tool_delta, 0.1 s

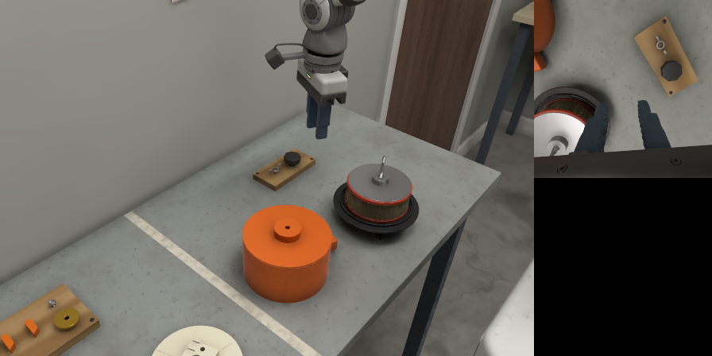R 100 475 791, 0 100 0, -33 0 94, 32. Base. Camera 632, 1 60 80, 100 -1 0

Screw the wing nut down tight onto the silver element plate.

R531542543499500461500 B500500500
